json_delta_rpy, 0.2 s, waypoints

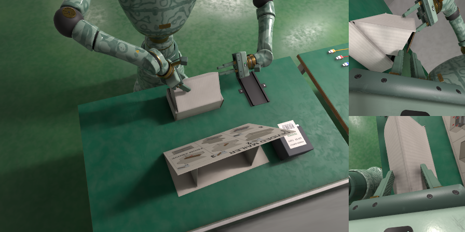R 502 -6 956, 5 61 -79, 99 3 9, 61. L 467 175 935, 1 -99 -11, -74 -8 67, 17. Base. Camera 989 -214 1737, -40 14 -90, 28 96 3

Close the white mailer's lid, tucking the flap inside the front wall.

{"right": {"position": {"x": 0.7, "y": 0.3, "z": -6.7}, "rotation": {"roll": 0.2, "pitch": -6.8, "yaw": 0.0}, "grip": 0.47}, "left": {"position": {"x": 26.5, "y": 26.2, "z": -4.4}, "rotation": {"roll": 10.7, "pitch": -9.2, "yaw": 0.6}, "grip": 0.28}, "base": {"forward": 0.1, "left": 0.0, "turn_left": 0.0}}
